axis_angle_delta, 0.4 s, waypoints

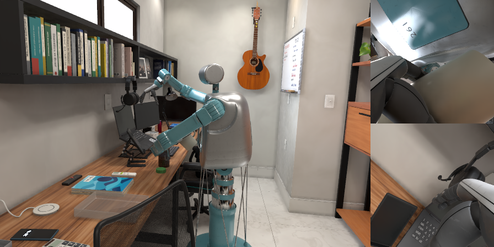R 536 -184 1185, 0 0 -100, 100 0 0, 96, tips 15 -12 123, 21 106 124, 4 106 125. L 278 -151 969, -38 -92 4, 68 -31 -67, 96, tips 16 15 122, 22 -99 126, 5 -95 126. Camera -15 1672 1344, 16 -98 -15, -99 -16 2

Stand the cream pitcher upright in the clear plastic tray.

right position: 0.0 0.0 0.0
left position: -1.5 0.0 -4.0; rotation: 0.01 -1.00 -0.01 28.6; gripper: 8.2; thumb: -0.1 -3.8 0.5; index: -0.2 1.9 0.3; middle: 0.0 0.7 -0.1
